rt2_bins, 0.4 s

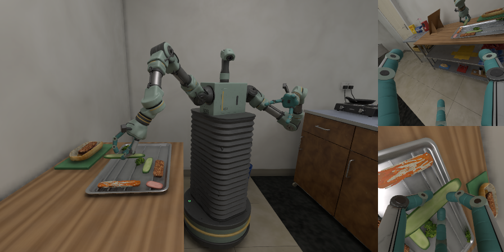R 300 -721 105, -17 -53 -83, -95 -14 28, 32, tips 0 -26 147, 17 10 144, -22 14 147. L 421 71 255, 24 -93 -27, -95 -28 12, 142, tips 0 82 147, 71 -41 147, -71 -41 147. Base. Camera 1025 -805 389, -85 46 -24, 47 88 1

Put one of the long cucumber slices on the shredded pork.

0 86 120 144 129 128 183 224 128 128 128 128 128 128 128 128 128 128 128 128 128 128 128 0 128 128 128 128 128 128 128 128 128 128 128 128
